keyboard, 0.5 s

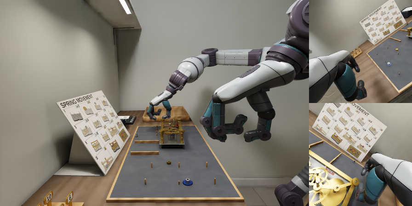R 20 267 1031, 1 100 0, -100 1 1, 16, tips 22 33 133, 26 83 135, 9 54 93. L 165 149 374, 0 100 0, 99 0 -11, 19, tips 25 -31 133, 25 -85 136, 9 -55 92. Base. Camera 357, 0 16 99, 100 3 0

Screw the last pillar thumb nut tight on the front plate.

R> d14 s12 x1 thumb 2 0 0 L> x1
